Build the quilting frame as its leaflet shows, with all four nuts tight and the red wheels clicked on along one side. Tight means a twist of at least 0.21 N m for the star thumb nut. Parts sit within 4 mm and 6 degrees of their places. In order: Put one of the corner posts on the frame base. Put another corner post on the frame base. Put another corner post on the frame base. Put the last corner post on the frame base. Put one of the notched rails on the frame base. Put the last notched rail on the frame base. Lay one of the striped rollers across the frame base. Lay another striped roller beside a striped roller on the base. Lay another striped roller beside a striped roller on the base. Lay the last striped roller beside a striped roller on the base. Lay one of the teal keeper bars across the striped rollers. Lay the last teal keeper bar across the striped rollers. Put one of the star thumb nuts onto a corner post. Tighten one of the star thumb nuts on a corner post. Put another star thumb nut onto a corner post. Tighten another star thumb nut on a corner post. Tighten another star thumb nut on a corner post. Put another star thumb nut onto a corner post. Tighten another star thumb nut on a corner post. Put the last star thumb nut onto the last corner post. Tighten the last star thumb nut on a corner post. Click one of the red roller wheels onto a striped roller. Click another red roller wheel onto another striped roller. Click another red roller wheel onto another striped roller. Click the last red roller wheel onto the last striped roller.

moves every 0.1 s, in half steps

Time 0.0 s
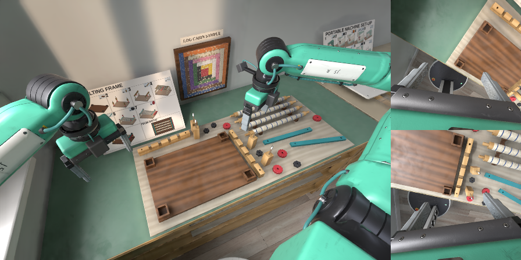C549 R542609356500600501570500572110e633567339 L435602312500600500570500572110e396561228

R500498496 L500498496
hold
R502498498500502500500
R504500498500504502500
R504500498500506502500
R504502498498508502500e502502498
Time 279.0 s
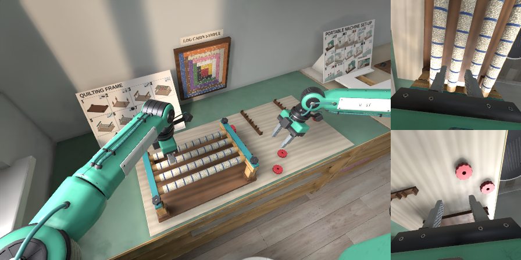C549 R579657367473596491524497403053e677586333 L466640341500600500538500408037e439574252

R553514471511550440500
R541518478512538457500
R525520485507522474500
R510520490503510488500
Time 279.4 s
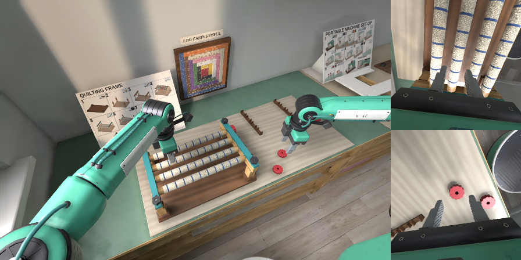C549 R587661363498600501500501400053e675590335 L467640341500600500538500408037e439574252

R502512496
R500504498
hold
hold
R500512496 L500510496
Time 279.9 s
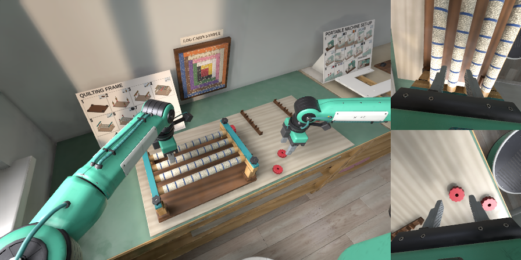C549 R587662363499600501500501400053e674592336 L467640341500600500538500408037e439574252

R498526494 L500526498
R498542494500500498500 L500542498
R500548496 L502546498
R500538496 L502536496
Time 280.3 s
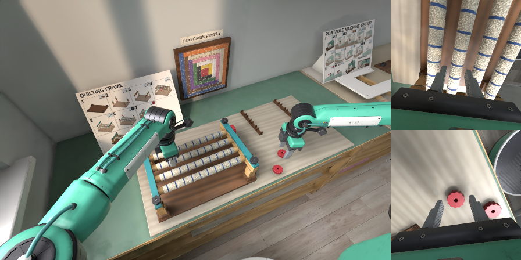C549 R586670363500600501500501400053e673595337 L467648341500600500539500408037e439578253

R500520496 L500520496
R500506498
hold
L500498498
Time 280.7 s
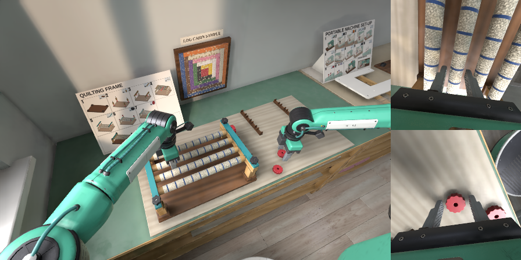C549 R586673363500600501500501400053e673596337 L467651341500600500538500408037e439580253

R500496498500500500460 L500498498500500500463
R500496498500500500460
R500498498500500500460
hold
hold
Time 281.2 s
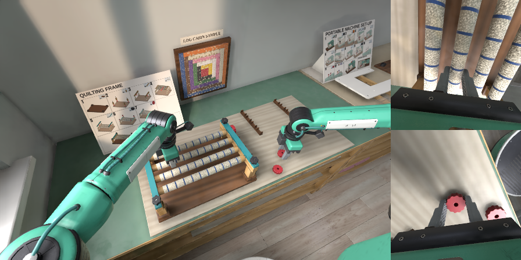C549 R586673363500600500500500400038e673596337 L467651341500600500538500408024e439580253

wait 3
R500488496
R498478498500502502500
R488464499498504510500
R474456501491508524500
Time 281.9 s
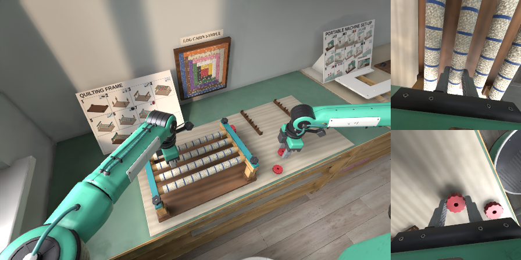C549 R585669363497600500498500400038e674594337 L467651341500600500538500408024e439580253

R452454504478516543500
R430458507467524560500
R413460510456528574500
R405462513450530580500
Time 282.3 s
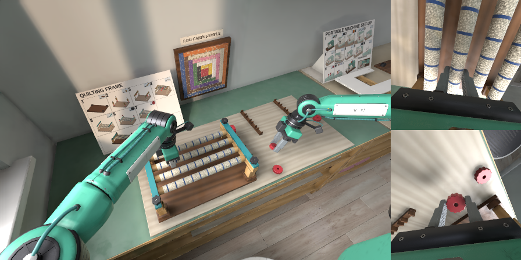C549 R572661364458589481489475404038e676589334 L467651341500600500538500408024e439580253

R405460517444528581500
R407458520440524581500
R411458522440520577500
R417460518441514571500
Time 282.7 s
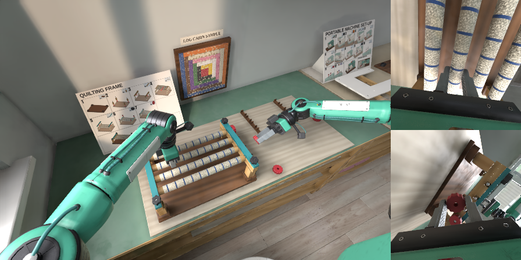C549 R553652369415540465500434425038e672600338 L467651341500600500538500408024e439580253

R428466509451508558500 L500498496
R440476501464506542500e459582516
R456484494481502523500
R474492493494500510500
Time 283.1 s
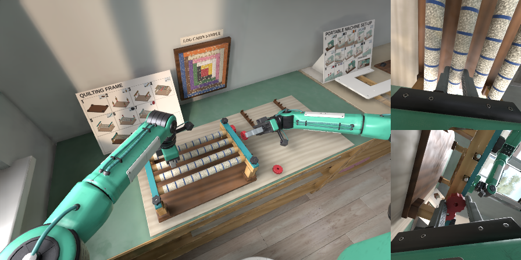C549 R540647370407501462521419445038e664616342 L467651341500600500538500408024e439580253

R488498493
hold
hold
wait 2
R498498496
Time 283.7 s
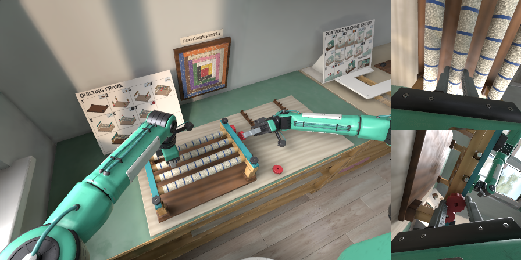C549 R538647370408500462522419445038e663618342 L467651341500600500539500408024e439580253

R496498496
R494498496
R494498494
R492498494
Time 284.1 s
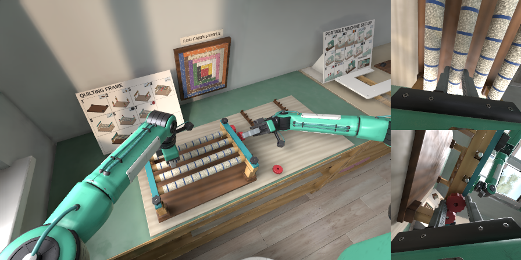C549 R537647369408500462522419445038e663618342 L467651341500600500539500408024e439580253

R490498494
R488498493
R488498491
R488498491 L502498498
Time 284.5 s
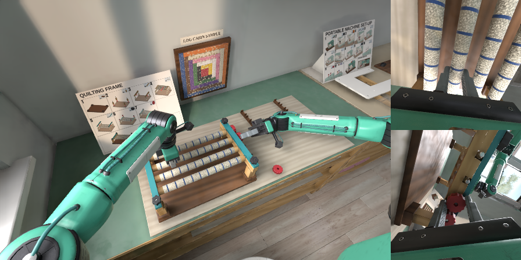C549 R535647368408500462522419445038e662620343 L467651341500600500539500408024e439580253

R488498493 L504498500
R488498491 L510498500
R484498489 L514498503e512498511
R483498487 L520498503e513496513
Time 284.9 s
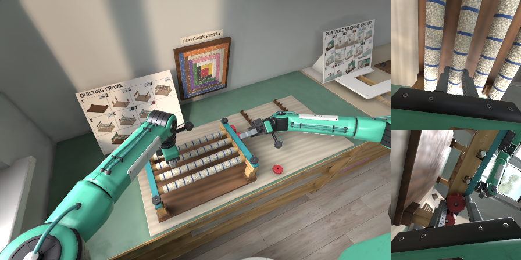C549 R534647369407501462522419445038e661620343 L466651341499600499539500408024e439579253

R481498487
L522498503
L520498503
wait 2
R490498490 L514498501
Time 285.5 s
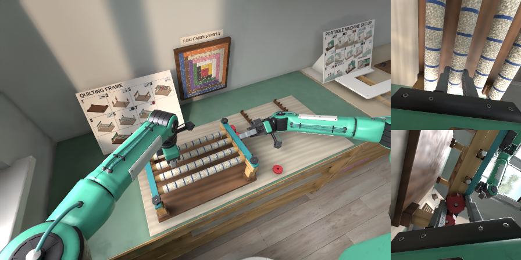C549 R534647368407500462522419445038e661620343 L467651341498600499539500408024e440579254

R494498492 L508498498
R498498494 L504498496
R502498496500500500500 L498498494
R504498496
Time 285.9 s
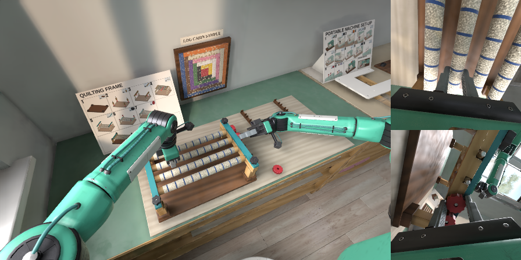C549 R534647368407500462522419445038e661620343 L467651341500600500538500408024e439579253

hold
hold
R504498500500500500510 L496498496500500500513
hold
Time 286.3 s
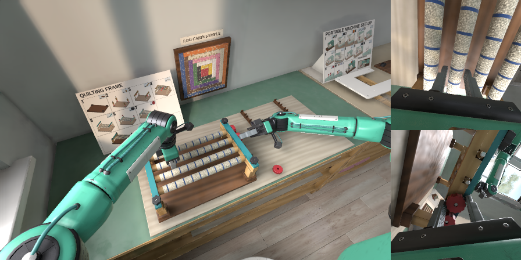C549 R534647368407500462522419446048e661620343 L466651341500600500538500408037e439579253

R502498498
hold
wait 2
R508498500 L500490498
R520498505 L500480498
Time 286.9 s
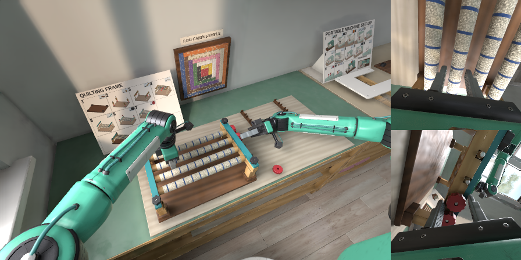C549 R535648369407500462522419446048e662620342 L466650341500600500538500408037e439579253

R540498508502500494500 L502456496
R558500507505500486505 L504438490
R570506491514500467500 L509430476e495462484
R571514473521500447500 L514438465e491460478
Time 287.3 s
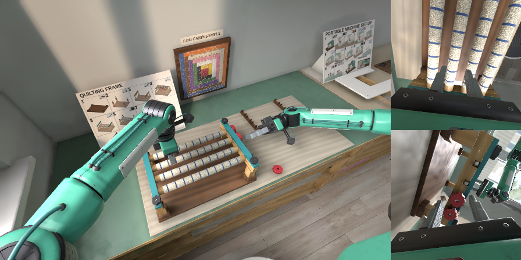C549 R548649369409519463508420440053e668609340 L468638338500600500538500408037e438573251

R562518457525500433500 L516468457e487476477
R553520446527500427500 L516500457e485496481
R549520444530500423500 L514518467502500498500e487504487
R551518444530500421500 L509522478e490510494
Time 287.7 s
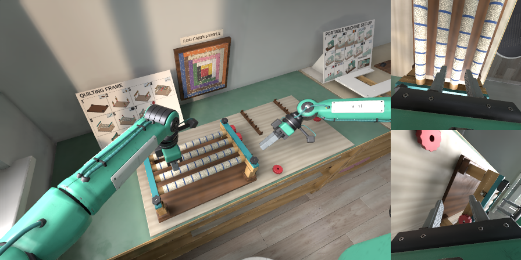C549 R559654358432568472469440426053e676589335 L471638331500600501538501408037e435570246

R557516445530502421500 L505522486
R561516445532502419500 L504514492
R561518445532502417500
R552520456529504429500
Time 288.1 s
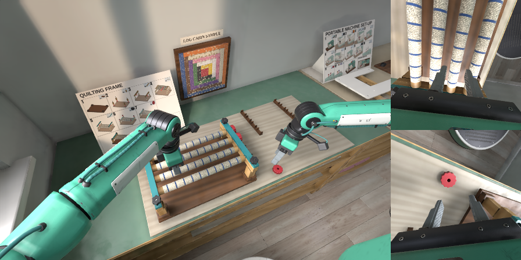C549 R571657346481598492445483418053e674592336 L472640330500600501538501408037e434571245

R539522470523504447500e458602534
R523520481512502469500e471578521
R511518488505500486500e482544509
R504510494
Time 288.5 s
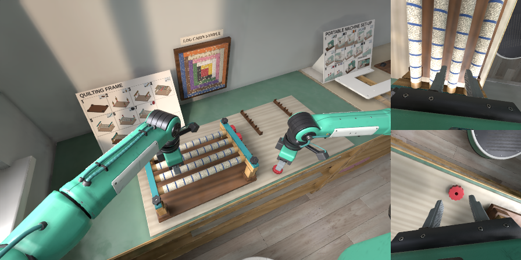C549 R575662344499600501442501418053e668606340 L472640330500600501538501408037e434571245

hold
R500500496
hold
hold
hold
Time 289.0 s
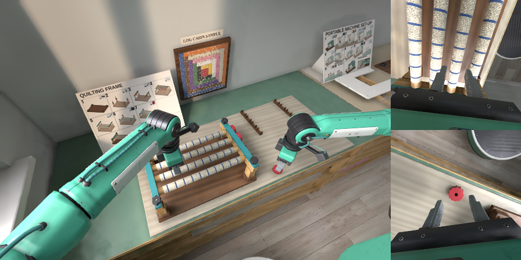C549 R575662343500600501443500418053e668606340 L472640330500600501538501408037e434571245

R500512498 L500510496
R500528496500500498500 L498526496498500502500
R500542496 L498540498
R500548496 L498544500
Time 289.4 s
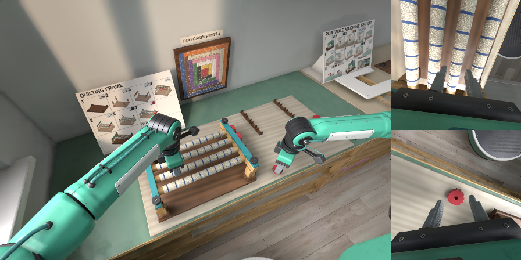C549 R575667343501600501442501418053e668609340 L471645330500600500538500408037e434574246

R500538498 L500536498
R500522496 L500520496
R500506498 L500506496
R500500498
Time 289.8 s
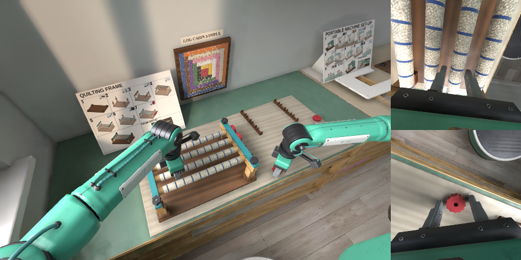C549 R575673343500600501443501418053e667611340 L471651330500600500538500408037e433577247

hold
R500498498500500500460 L500498498500500500463
R500498498500500500460
R500498498500500500460
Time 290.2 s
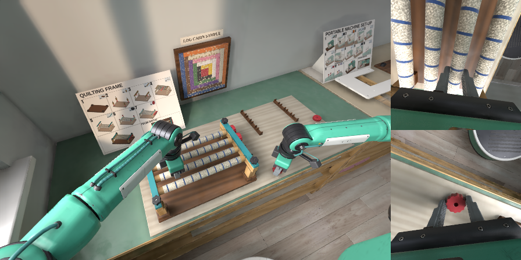C549 R575673343500600501443501418038e667611340 L471651330500600500538500408024e433577247

R500498498500500500490
R500498496500500500490
R500498498500500500490
hold
hold
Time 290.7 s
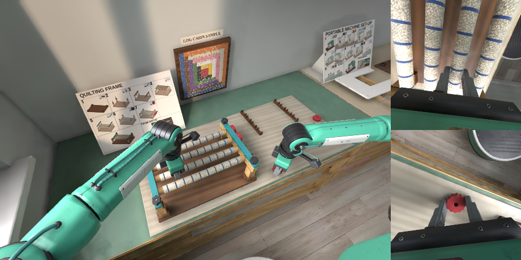C549 R575673343500600500443500418038e667611340 L471651330500600500538500408024e433577247

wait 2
R500490496
R500478496
R498458500500500502500
R496444502498500508500
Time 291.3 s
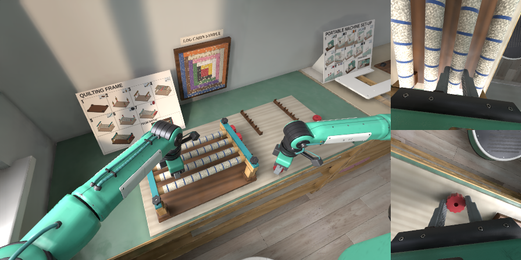C549 R575669343500600500443500418038e668609340 L471651330500600500538500408024e433577247

R486438507491500524500
R475442513482498541500
R463456520473496559500
R457470526469496573500e534396462
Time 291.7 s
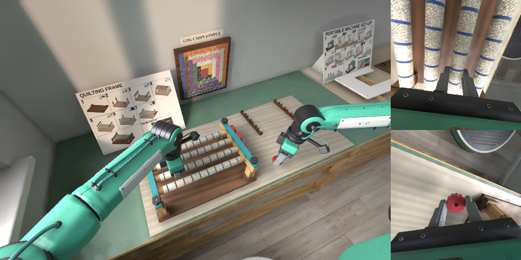C549 R570658346474596488447475419038e675590336 L471651330500600500538500408024e434577247

R454476532470500577500e521442471 Le504496502
R458476536472502575500e513486485
R462478534474502573500e504520498
R462478534474500575500
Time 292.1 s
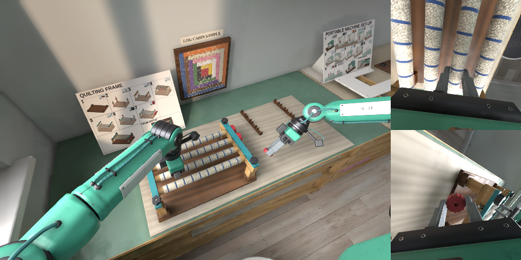C549 R562653353430565470472436428038e678584332 L471651330500600500538500408024e434576247

R462478534474500575500
R459476530475502571500
R451476522477502565500
R446480507482500549500
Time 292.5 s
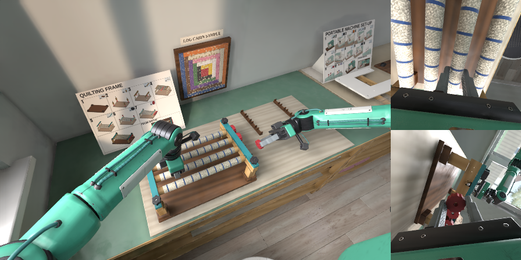C549 R553649360409517463509420441038e673597337 L471651330500600500538500408024e434576247

R444486493488500531500
R455492488495500516500
R471496489
R486496491
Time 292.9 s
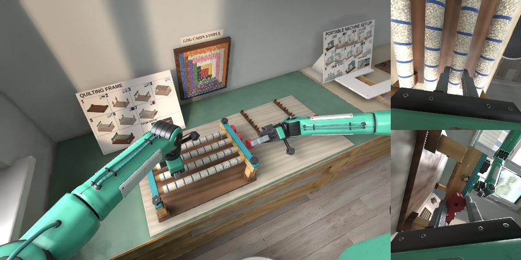C549 R544647359408501462522419446038e668606341 L471651330500600500538500408024e434576247

hold
hold
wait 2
R498500498
hold
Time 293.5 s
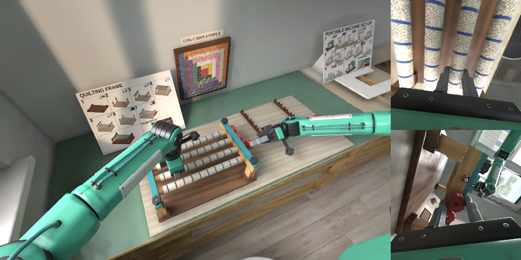C549 R543648359408501462522419446038e668606341 L471651330500600500538500408024e434576247

R496500498
R494498496
R490498494
R488498493
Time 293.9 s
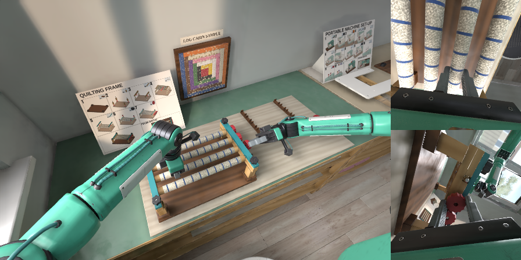C549 R541648358408501462522419446038e667607341 L471651330499600500538500408024e434576247

R488498493
R488498491
R488498491 L502498498
R488498493 L504498498
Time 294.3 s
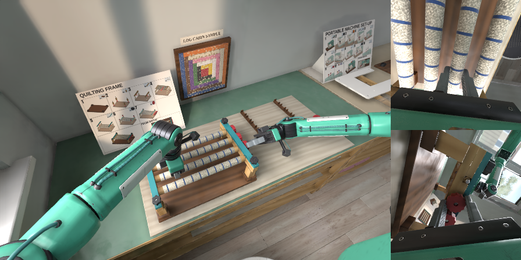C549 R539648357408501462522419446038e666609342 L471651330500600500538500408024e434576247

R488498493 L508498498
R486498491 L512498501
R482498489500500500500 L518498503
R481498487 L520498505
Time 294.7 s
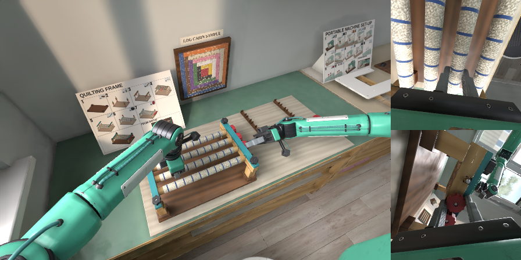C549 R539648357407501462522419445039e666609342 L471651330498600499538500408025e434576247

hold
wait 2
R488498491 L512498501
R494498494 L508498498
R498498496 L502498496
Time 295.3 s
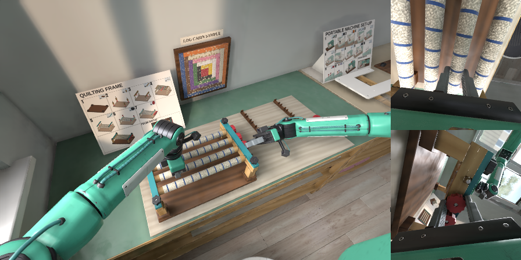C549 R538648357407501462522419445038e666609342 L472651330498600499538500408024e435576248

R502498496 L498498496
R504498496
hold
hold
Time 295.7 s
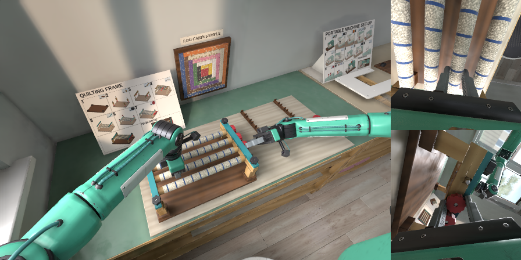C549 R538648357407501462521419445038e666609342 L472651330499600500538500408024e434576247

L496498496
hold
hold
R500498498 L500498498500500500500
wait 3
R500498496500500500510 L500498496500500500513
hold
hold
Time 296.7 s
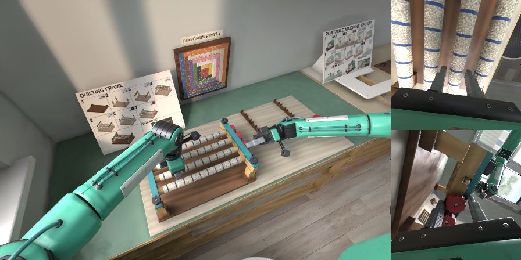C549 R538648357407501462521419446048e666609342 L472651330499600500538500408037e434576247

hold
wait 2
R508498500 L498490498
R520498507 L498478496
R539498514502500498500 L498456494
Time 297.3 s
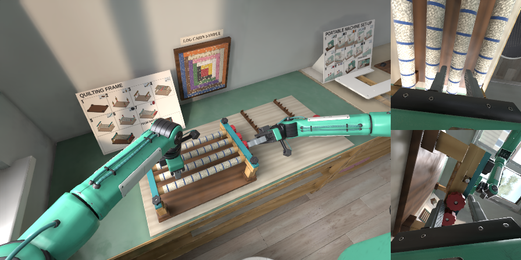C549 R541648358407501462521419446048e667608341 L471648330499600500538500408037e434576247

R557500523502500494500 L502438490
R578502534505500486500 L507432478e497464484
R596506545509500476505 L512440465e493462478
R606508553514500465500 L514470455
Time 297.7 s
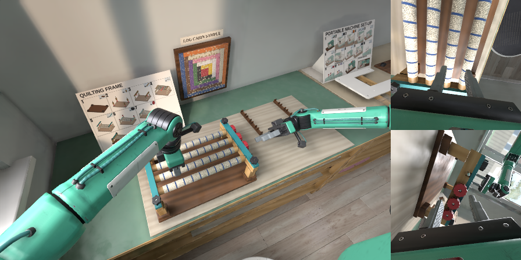C549 R559649367408515463511420442053e673598338 L473635325499600500538500408037e433568243

R609512557516500457500 L516502451502500498500
R611514561518500451500 L512522463
R613514561520500449500 L505526478
R613512563520500449500 L502518490
